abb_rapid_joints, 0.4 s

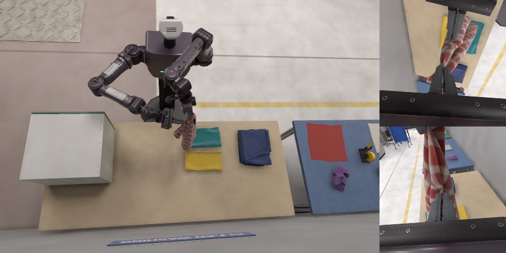R joints 93 41 -76 101 -37 26 85, 520 71 1420, 8 93 -37, 100 -8 0, 2. L joints 164 -10 -146 72 -81 67 47, 511 105 1532, 25 26 -93, -97 0 -26, 2. Torso joints 933. Base. Camera 987 -37 2686, -33 11 -94, 4 99 10
T_ROB_R: MoveAbsJ [93.3,41.4,-76.4,101.0,-36.7,26.0,85.1], vmax, fine, tool0;
T_ROB_R: g_MoveTo 2.3;
T_ROB_L: MoveAbsJ [164.1,-9.5,-145.6,71.9,-80.6,67.4,46.9], vmax, fine, tool0;
T_ROB_L: g_MoveTo 2.3;
Set_torso [932.9];
Set_base [0.0,0.0,0.0];

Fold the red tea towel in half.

T_ROB_R: g_MoveTo 31.3;
T_ROB_L: g_MoveTo 0.0;
Set_base [0.0,-0.1,0.0];
